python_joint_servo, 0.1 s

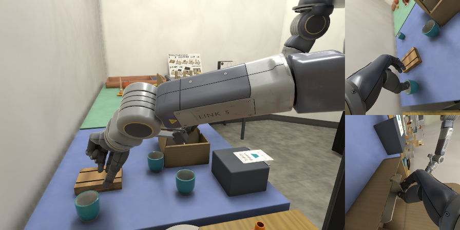R joints -2 21 -15 81 55 -70 -109, 511 47 74, 55 33 -77, -36 92 14, 0, tips 15 39 124, 23 51 126, 6 53 125, -10 43 56, -22 41 51. L joints 57 73 -96 57 117 -39 -84, 637 354 94, 37 11 -92, -54 83 -11, 35, tips 15 -22 124, 24 -72 125, 6 -72 126, -10 -40 66, -22 -39 60. Torso joints 578. Base. Camera 398 721 374, 21 -93 -32, -98 -21 -1
right.servo_j([-0.037, 0.369, -0.261, 1.405, 0.965, -1.217, -1.910])
right.gripper.move(0.000)
right.move_thumb(0.015, 0.039, 0.124)
right.move_index(0.023, 0.051, 0.126)
right.move_middle(0.006, 0.053, 0.125)
right.move_ring(-0.010, 0.043, 0.056)
right.move_little(-0.022, 0.041, 0.051)
left.servo_j([1.001, 1.269, -1.683, 0.996, 2.043, -0.673, -1.465])
left.gripper.move(0.035)
left.move_thumb(0.015, -0.022, 0.124)
left.move_index(0.024, -0.072, 0.125)
left.move_middle(0.006, -0.072, 0.126)
left.move_ring(-0.010, -0.040, 0.066)
left.move_little(-0.022, -0.039, 0.060)
torso.move(0.578)
base.move(0.000, 0.000, 0.000)

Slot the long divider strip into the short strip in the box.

right.servo_j([-0.037, 0.369, -0.261, 1.405, 0.966, -1.219, -1.910])
right.move_thumb(0.021, 0.055, 0.118)
right.move_index(0.021, 0.040, 0.121)
right.move_middle(0.006, 0.048, 0.123)
right.move_ring(-0.011, 0.043, 0.056)
right.move_little(-0.021, 0.041, 0.051)
left.servo_j([0.901, 1.265, -1.679, 0.862, 2.017, -0.623, -1.422])
left.move_middle(0.006, -0.071, 0.125)
left.move_ring(-0.010, -0.040, 0.065)
left.move_little(-0.021, -0.039, 0.059)
